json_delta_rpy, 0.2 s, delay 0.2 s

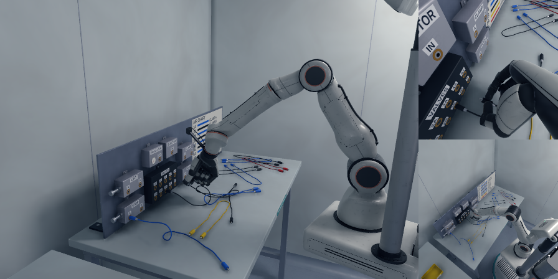R 713 178 925, 36 48 -80, 33 -87 -38, 0, tips 23 53 154, 28 78 157, 9 64 88, -14 62 79, -31 59 72. Base. Camera -178 1092 1471, 62 -74 -26, -77 -64 1

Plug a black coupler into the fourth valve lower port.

{"arm": {"position": {"x": 9.3, "y": 2.6, "z": -12.6}, "rotation": {"roll": 0.4, "pitch": 0.1, "yaw": -0.5}, "thumb": {"thumb_x": -1.5, "thumb_y": -0.1, "thumb_z": 0.2}}}
